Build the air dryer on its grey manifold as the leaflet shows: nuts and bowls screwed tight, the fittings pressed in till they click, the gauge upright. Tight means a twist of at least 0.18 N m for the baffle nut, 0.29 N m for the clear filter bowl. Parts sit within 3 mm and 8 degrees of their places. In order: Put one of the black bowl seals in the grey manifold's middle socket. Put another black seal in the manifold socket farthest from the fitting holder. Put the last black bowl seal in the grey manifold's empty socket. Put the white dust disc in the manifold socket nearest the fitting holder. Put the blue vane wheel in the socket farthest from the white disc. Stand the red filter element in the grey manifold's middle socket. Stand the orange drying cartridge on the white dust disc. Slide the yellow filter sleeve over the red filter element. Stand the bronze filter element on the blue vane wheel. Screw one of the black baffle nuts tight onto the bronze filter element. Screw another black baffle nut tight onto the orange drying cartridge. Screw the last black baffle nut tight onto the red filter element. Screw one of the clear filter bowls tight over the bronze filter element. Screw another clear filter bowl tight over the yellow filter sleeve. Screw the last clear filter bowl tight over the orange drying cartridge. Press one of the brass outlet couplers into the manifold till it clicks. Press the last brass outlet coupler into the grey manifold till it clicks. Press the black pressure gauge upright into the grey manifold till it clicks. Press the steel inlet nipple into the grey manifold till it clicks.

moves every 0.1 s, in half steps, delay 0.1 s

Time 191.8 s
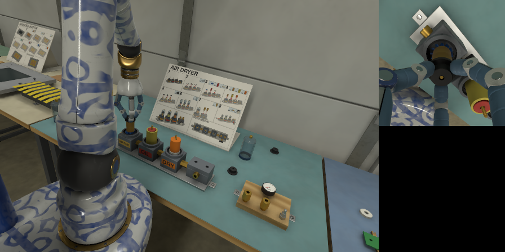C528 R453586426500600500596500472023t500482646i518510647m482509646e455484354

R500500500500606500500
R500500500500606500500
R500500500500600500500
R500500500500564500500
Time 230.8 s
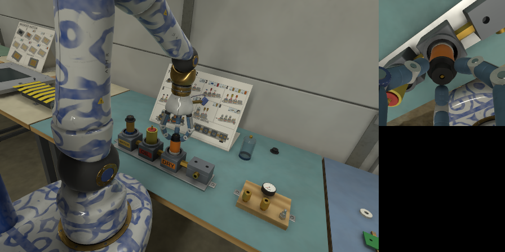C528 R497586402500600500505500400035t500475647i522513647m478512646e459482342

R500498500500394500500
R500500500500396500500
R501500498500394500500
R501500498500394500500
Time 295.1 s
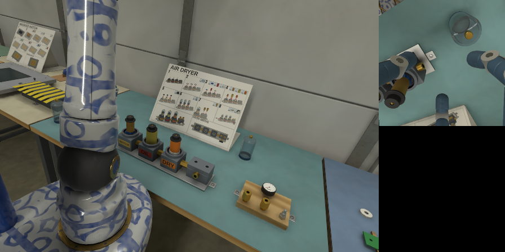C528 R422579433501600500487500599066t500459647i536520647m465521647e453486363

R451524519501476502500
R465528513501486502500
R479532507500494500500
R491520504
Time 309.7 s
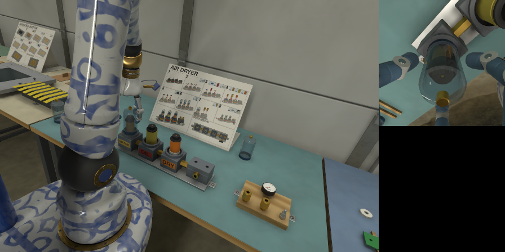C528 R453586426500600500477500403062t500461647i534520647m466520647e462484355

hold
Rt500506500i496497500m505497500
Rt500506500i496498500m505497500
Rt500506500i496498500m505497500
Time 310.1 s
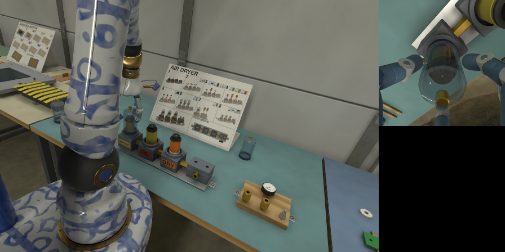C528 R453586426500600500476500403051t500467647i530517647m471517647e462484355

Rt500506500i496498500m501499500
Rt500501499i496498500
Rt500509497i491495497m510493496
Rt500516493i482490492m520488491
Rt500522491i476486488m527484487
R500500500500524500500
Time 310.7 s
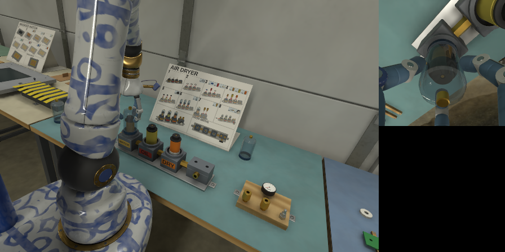C528 R453586426500600500476500403045t500471647i527515646m473516647e462484355

R500500500500568500500
R500500500500598500500
R500498500500604500500i476487489
R500498500500606500500
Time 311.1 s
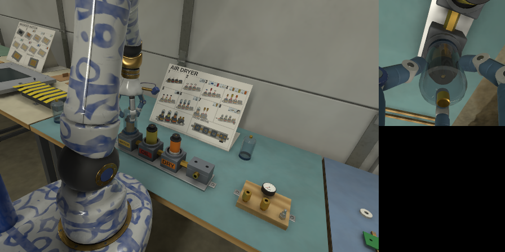C528 R453586426500600500429500429044t500471646i527514646m474516646e461484355

R500500500500606500500
R500500500500606500500i475488489m524484488
R499498502500606500500
R499498502500606500500
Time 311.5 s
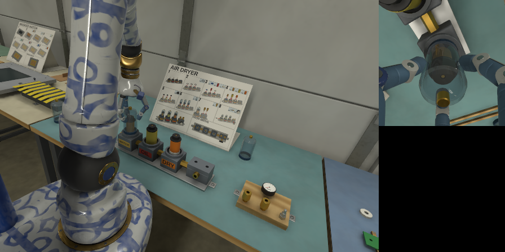C528 R453586426500600501400500504044t500471646i527514646m474516646e460484354

R499500502500606500500
R499500502500606500500
R499498502500606500500
R499498502500604500500i474489488
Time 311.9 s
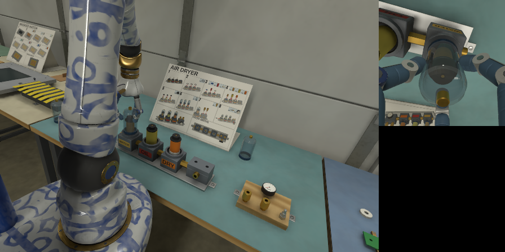C528 R453586425501600500434500575044t500471647i527514646m474516646e459484354

R501500502500606500500
R501500502502606501500
R501498504502608501500
R501498504500606500500
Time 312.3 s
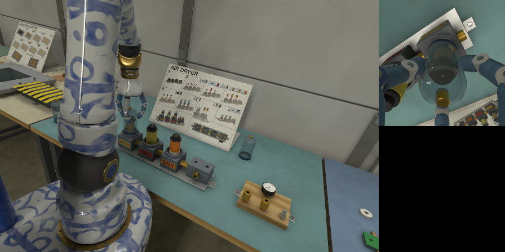C528 R453586425500600500510500600044t500471647i527515646m474515646e458484354

R501498502500606500500
R501498502500606500500
R503498503500606500500
R503498503500608500500
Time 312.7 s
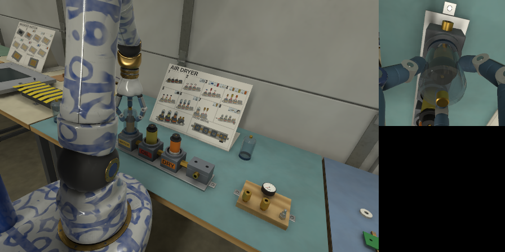C528 R453586425500600499579500561044t500471647i527515646m474515646e457484355

R503498503502606501500
R502498501500606500500
R502498501500606500500
R502498501500608500500
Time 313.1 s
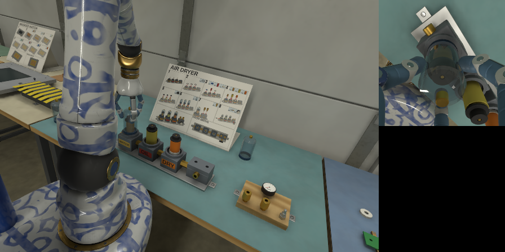C528 R453586426500600499599500484044t500471647i526515646m473515647e457484355

R502498501500606500500
R502498501500606500500
R502498501500606500500
R502498501500582500500
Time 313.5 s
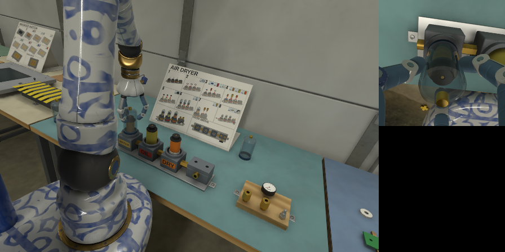C528 R453586426499600500555501417044t500471647i526515646m473515647e456484355

R500498500501538498500
hold
R500498500500500500500
hold
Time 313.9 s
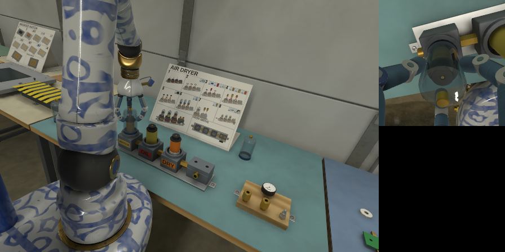C528 R453586426500600500531500405044t500471647i526515646m473515647e456484354

Ri476487488m526486487
hold
Rt500516494i482490492m520489491
Rt500505498i493497498m507496498
Rt500499500i500501500m499500500
Rt500499500i501501500m499500500
Rt500498500i501501500m499501500
Rt500498500i502501500m499501500
Rt500494500i504502500m496502500
Rt500492500i506503500m494503500
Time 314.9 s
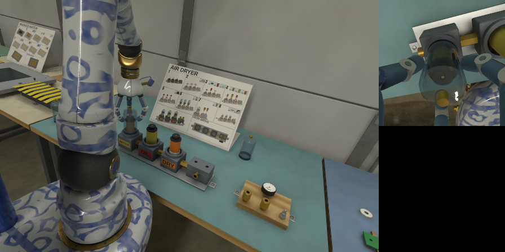C528 R453586426500600500531500405050t500468647i529517646m471517647e456484354

Rt500494500m496503500
Ri502501500
R502500499500492500500
R502500499500454500500
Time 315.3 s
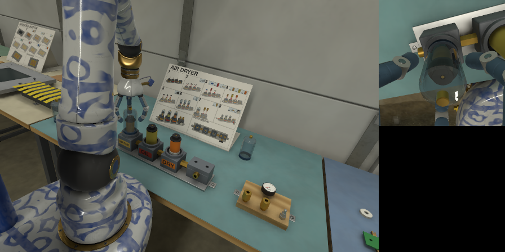C528 R453586426500600500532500405062t500461647i534520647m466520647e456484354

R500500500500414500500
R500500500500398500500
R500500500500394500500
R500500500500394500500
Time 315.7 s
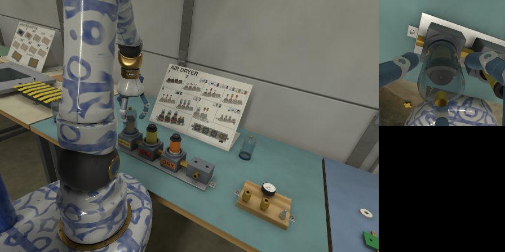C528 R453586426500600500582500443062t500461647i534520647m466520647e456484355

R500500500500392500500
R500498500500394500500
R500498500500392500500
R500500500500394500500
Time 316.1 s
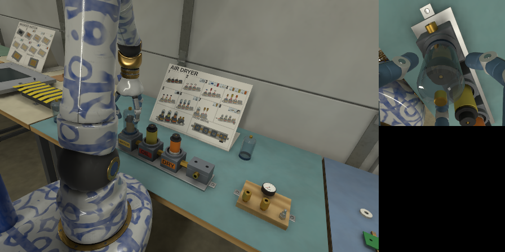C528 R453586426500600500597500522062t500461647i534520647m466520647e457484355

R500500500500394500500
R501500498500394500500
R501500498500394500500
R500500500500396500500
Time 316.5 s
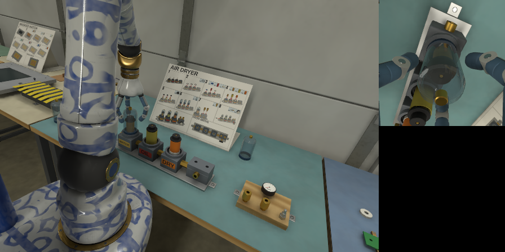C528 R453586426501600500550500587062t500461647i534520647m466520647e457484354

R499500502500394500500
R500500500500394500500
R500498500500394500500
R500498500500394500500
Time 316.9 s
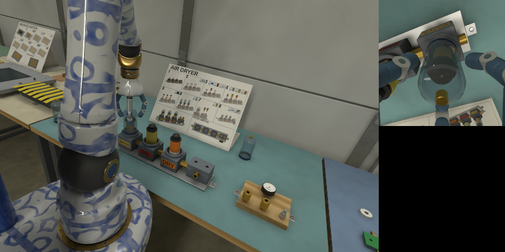C528 R453586426500600500471500596062t500461647i534520647m466520647e458484354

R500500500500392500500
R500500500500394500500
R500500500500396500500
R500500500500394500500
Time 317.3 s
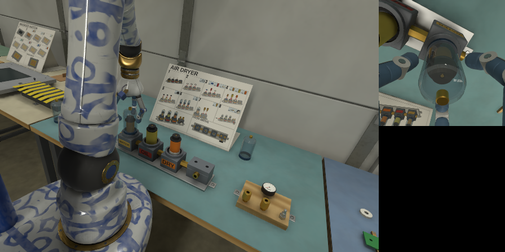C528 R453586426500600501410500544062t500461647i534520647m466520647e459484354

R502500501500392500500
R502500501501394498500
R500500500501394498500e511502499
R499500498500394500500
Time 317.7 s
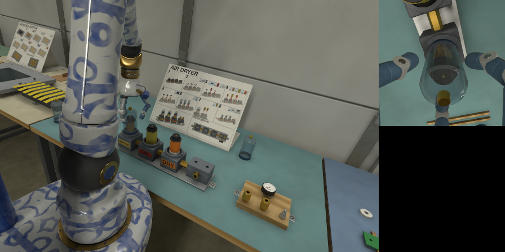C528 R453586426500600500407501464062t500461647i534520647m466520647e460484355

R501498498500392500500
R500498500500394500500
R500500500500402500500
R502500501500440500500
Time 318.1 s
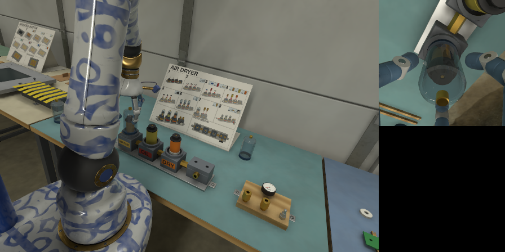C528 R453586426500600500462500407062t500461647i534520647m466520647e462484355

hold
R500500500500498500500
hold
Rt500503500i498499500m503498500
Rt500506500i496497500m505497500
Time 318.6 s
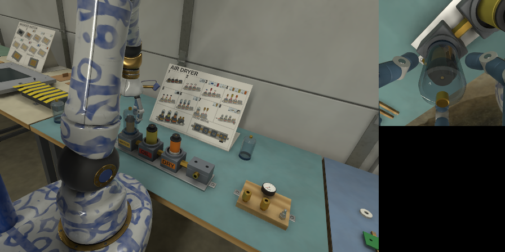C528 R453586426500600500479500402062t500461647i534520647m466520647e462484355

hold
Rt500506500i496497500m505497500
Rt500506500i496498500m505497500
Rt500506500i496498500m505497500
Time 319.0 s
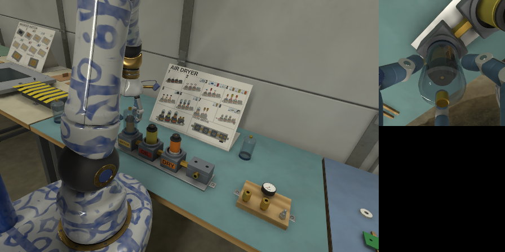C528 R453586426500600500479500402050t500468647i529517647m471517647e462484355

Rt500501499i496498500m501499499
Rt500505498i495497498m507496497
Rt500513495i486492494m516490493
Rt500520492i478487489m525485488
R500498500500506500500t500521491i476486488m527484487
R500498500500546500500
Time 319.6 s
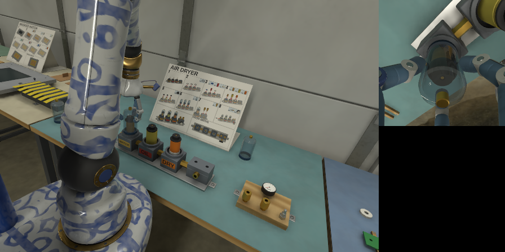C528 R453586426500600500479500402045t500471646i527515646m473516646e462484355

R501498498500586500500t500520492m525485488
R501498498500602500500
R501498498500608500500
R500498500500608500500
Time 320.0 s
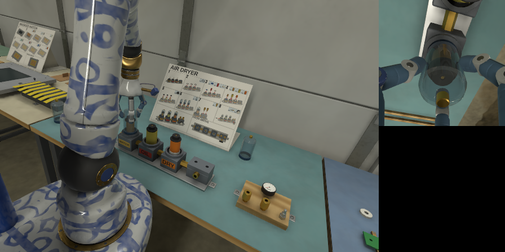C528 R453586426500600500424500435044t500471646i527515646m474516646e461484355

R500498500500608500500
R500498500500608500500
R500498500500608500500
R500498500500608500500
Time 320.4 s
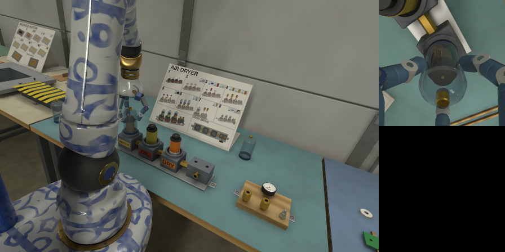C528 R453586426500600500401500511044t500471646i527515646m474516646e460484354

R500498500500608500500i475487489m523483488
R500498500499608502500
R499498502500608500500
R499498502500606500500
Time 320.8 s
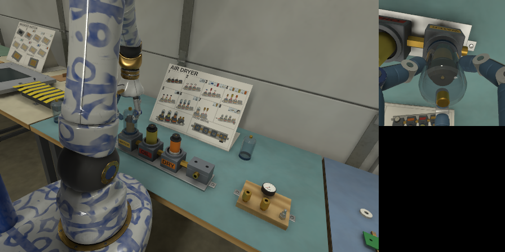C528 R453586425500600500442500581044t500471646i527515646m474516646e459484354

R499498502500608500500
R499498502500606500500
R501498502500606500500
R502498501500608500500
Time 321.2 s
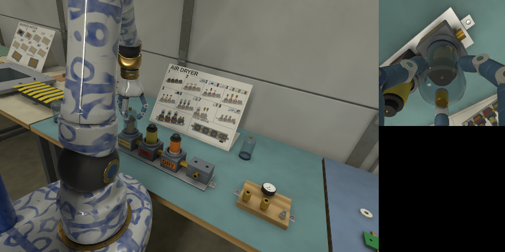C528 R453587425500600500520500598044t500470646i527515646m474515646e458484355

R502498501500606500500
R502498501500608500500
R502498501500608500500
R502498501500608500500
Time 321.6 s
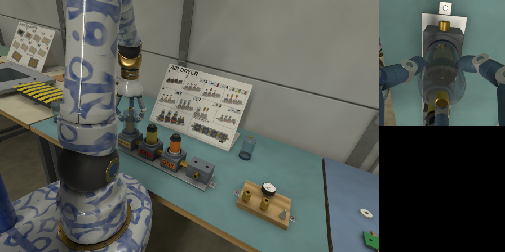C528 R453587426500600500586500551044t500470646i527515646m474515646e457484355

R502498501500606500500
R502498501500606500500
R502498501500608500500
R502498501500608500500
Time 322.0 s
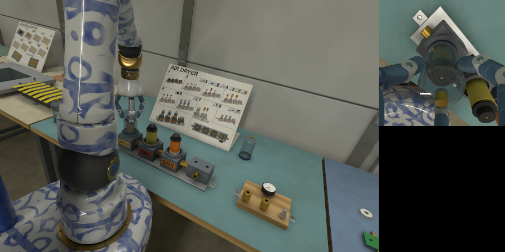C528 R453587426499600500596501471044t500470646i526515646m473515646e457484355

R500498500500606500500
R500498500500606500500
R502498501500600500500
R500498500500560500500
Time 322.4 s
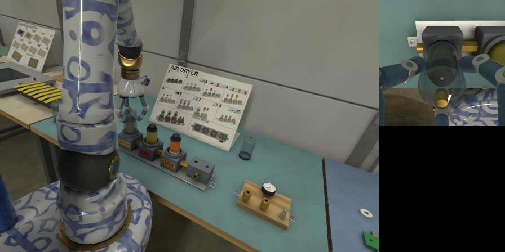C528 R453587426499600501544501410044t500470646i526515646m473515647e456484354

R500498500500520500500i477486489m525485488
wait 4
R500496500
hold
hold
Rt500511496i488492495m513492495
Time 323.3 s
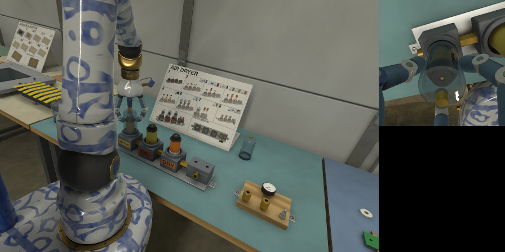C528 R453587426500600501528501404045t500470646i526515646m473515647e456484354

Rt500499500i499500500m501500500
Ri501500500m499500500
Rt500498500i501501500m499501500
Rt500498500i501501500m499501500
Rt500498500i502501500m498501500
Rt500493500i506503500m494503500
Rt500494500i505503500m495503500
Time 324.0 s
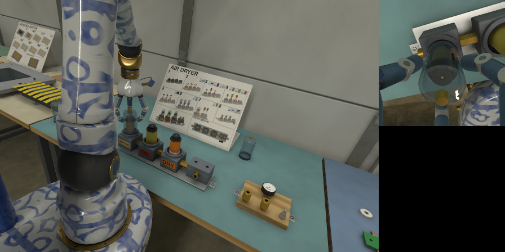C528 R453586426500600501528501404052t500467647i529517647m470517647e456484354

Rm497502499
hold
R500500500500476500500
R500500500500432500500
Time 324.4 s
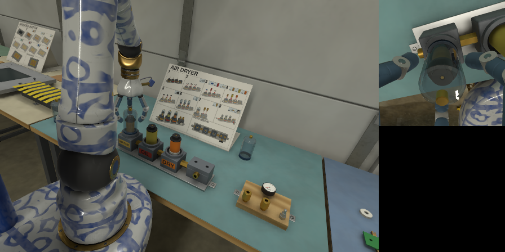C528 R453586426500600501531501405062t500461647i534519647m467519646e456484354

R500498500500404500500
R500498500500394500500
R500500500500394500500
R500500500500394500500
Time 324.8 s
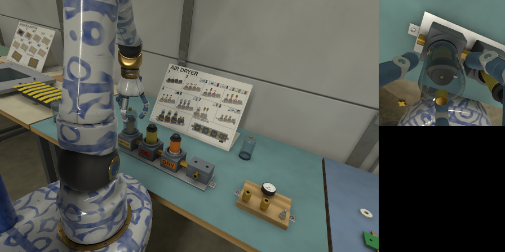C528 R453586426499600500586501449062t500461647i534520647m466519646e456484354

R500500500500392500500
R501500498500392500500
R501500498500394500500
R500500500502396501500
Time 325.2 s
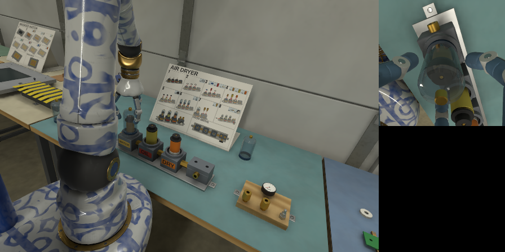C528 R453586426500600500596500529062t500461647i534520647m466519646e457484355

R500500500502394501500
R502498501500394500500
R502498501500394500500
R500500500500394500500
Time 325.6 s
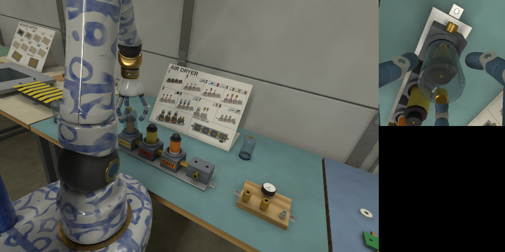C528 R453586426500600500544500590062t500461647i534520647m466519646e457484354

R500500500500394500500
R500500500500394500500
R500500500500394500500
R500500500500394500500
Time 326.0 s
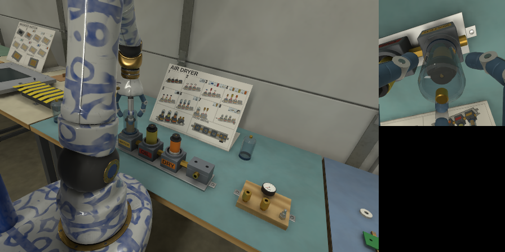C528 R453586426500600500464500593062t500461647i534520647m466519646e458484354

R500500500500394500500
R500500500500394500500
R500500500502394501500
R500500500502394501500
